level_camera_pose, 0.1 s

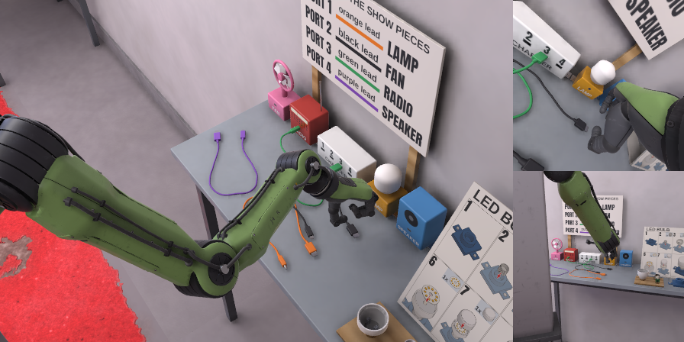R 120 1075 821, 12 97 -19, 93 -4 38, 17, tips 17 24 107, 17 69 108, 6 43 74, -10 41 66. Base. Camera 1127, -6 74 67, 100 8 0
R530769455512597481593496538017t500500500i500500500m500500500r500500500 B500500500

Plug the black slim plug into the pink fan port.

R530775456510598483593498537017
